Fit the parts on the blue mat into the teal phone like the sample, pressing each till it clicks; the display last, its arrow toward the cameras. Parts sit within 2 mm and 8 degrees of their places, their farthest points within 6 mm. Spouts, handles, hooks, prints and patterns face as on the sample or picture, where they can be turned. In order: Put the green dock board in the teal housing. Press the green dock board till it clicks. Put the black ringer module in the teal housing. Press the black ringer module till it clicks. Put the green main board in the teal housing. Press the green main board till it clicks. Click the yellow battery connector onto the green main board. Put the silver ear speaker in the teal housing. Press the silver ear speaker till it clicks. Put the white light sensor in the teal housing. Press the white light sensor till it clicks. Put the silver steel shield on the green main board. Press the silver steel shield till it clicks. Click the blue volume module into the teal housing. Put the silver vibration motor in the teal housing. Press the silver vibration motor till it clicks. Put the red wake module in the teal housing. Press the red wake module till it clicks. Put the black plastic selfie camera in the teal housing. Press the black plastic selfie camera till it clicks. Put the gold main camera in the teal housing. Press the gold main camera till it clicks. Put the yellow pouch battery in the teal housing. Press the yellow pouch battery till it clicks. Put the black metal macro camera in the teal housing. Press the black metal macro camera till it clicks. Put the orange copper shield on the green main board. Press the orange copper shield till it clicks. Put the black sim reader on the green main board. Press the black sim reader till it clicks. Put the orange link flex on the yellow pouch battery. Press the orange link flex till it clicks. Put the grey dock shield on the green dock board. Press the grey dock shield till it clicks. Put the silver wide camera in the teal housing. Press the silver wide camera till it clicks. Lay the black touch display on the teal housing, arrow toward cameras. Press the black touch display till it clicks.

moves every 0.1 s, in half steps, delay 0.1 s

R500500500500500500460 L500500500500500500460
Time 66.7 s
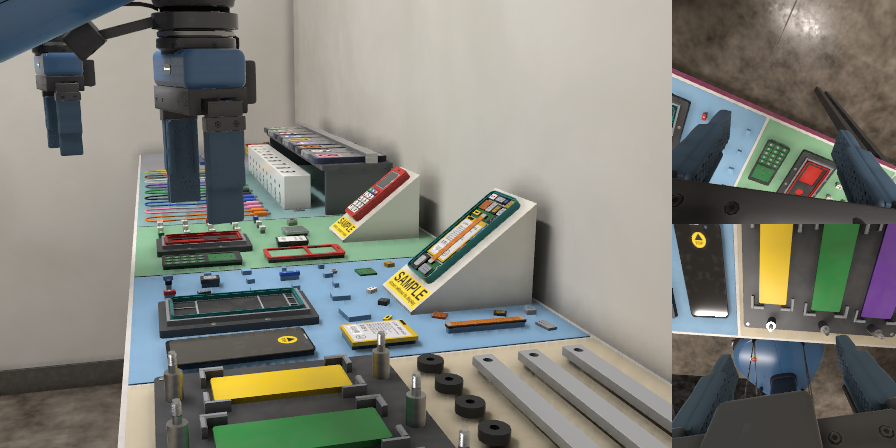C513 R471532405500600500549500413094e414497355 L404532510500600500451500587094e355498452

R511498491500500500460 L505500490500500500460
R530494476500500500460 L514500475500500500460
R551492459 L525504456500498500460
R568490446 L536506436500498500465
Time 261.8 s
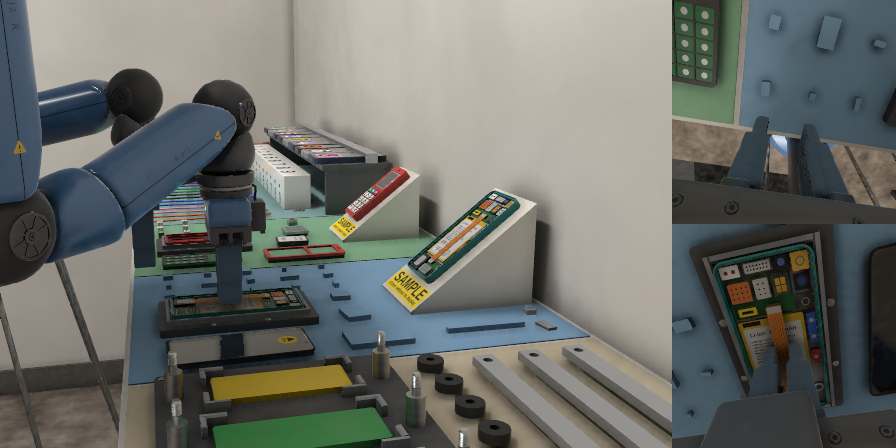C513 R466575472500600500523500403011e426536406 L431572505500600500524500403030e354521523

R500506500500500500510
R500504500500500500506
hold
hold
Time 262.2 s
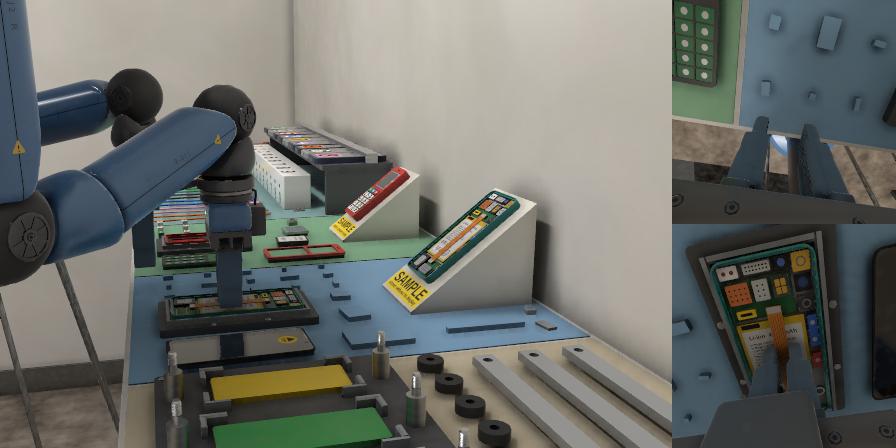C513 R466576472500600500523500403015e426536405 L431572505500600500524500403030e354521523

R500498500
R500492500
R500488500500500500483
hold
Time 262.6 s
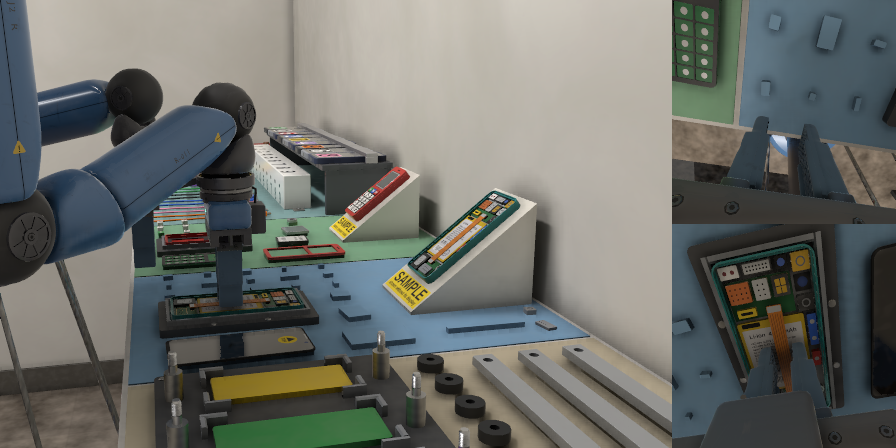C513 R466575472500600500523500403010e426536406 L431572505500600500524500403030e354521523

hold
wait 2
R500502500
R500506500
R500514500
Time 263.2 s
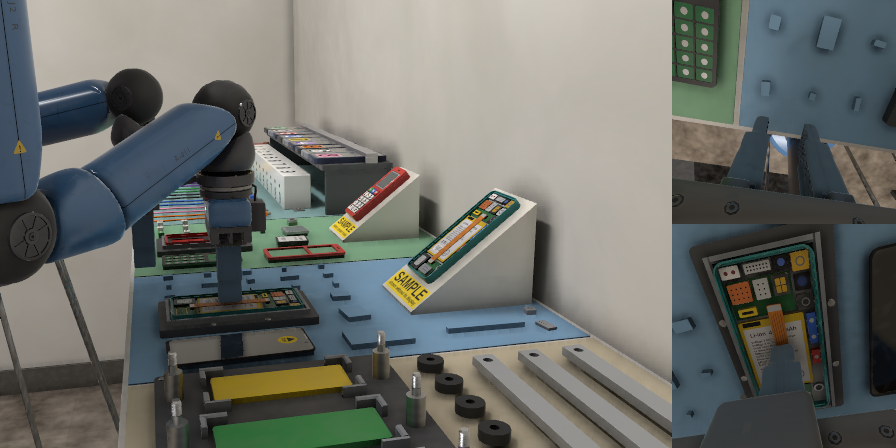C513 R466575472500600500523500403000e426536406 L431572505500600500524500403030e354521523

R500518500
R500524500
R500530500
R500532500
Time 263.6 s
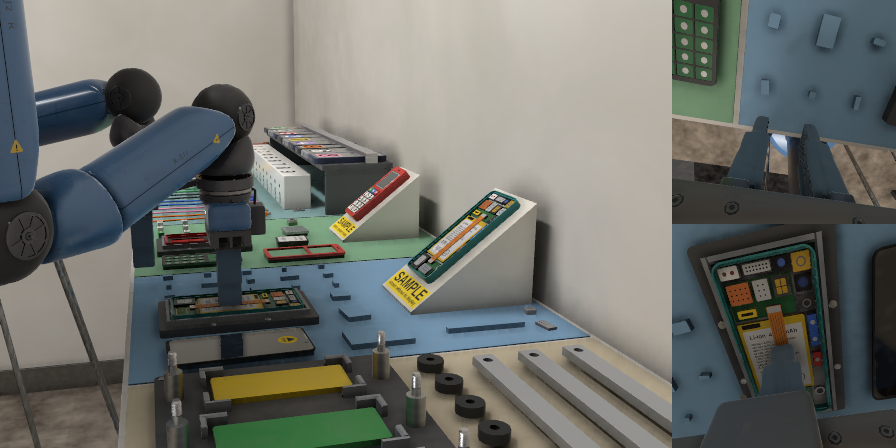C513 R466576472500600501523501403000e426536406 L431572504500600500523500403030e354521523

hold
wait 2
R500516498
R500500500
R500490500
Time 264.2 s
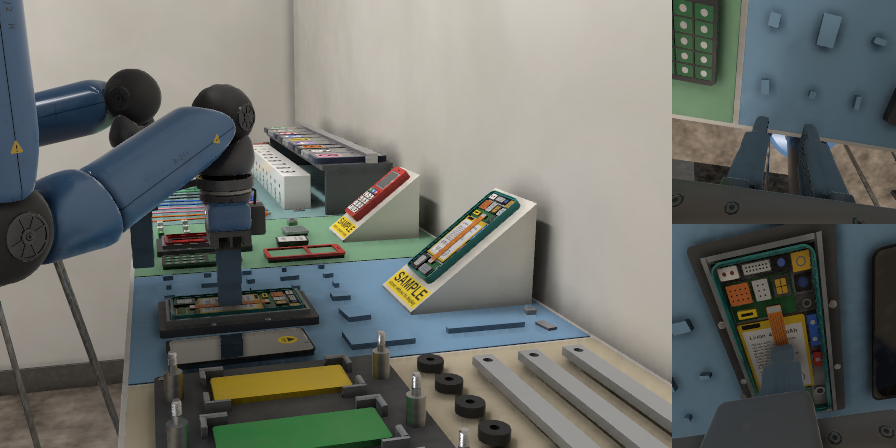C513 R466576472500600500523500403000e426536406 L431572505500600500524500403030e354521523

R502480500500500500536
R516478497
R536484494500498500500
R561492494500496500500
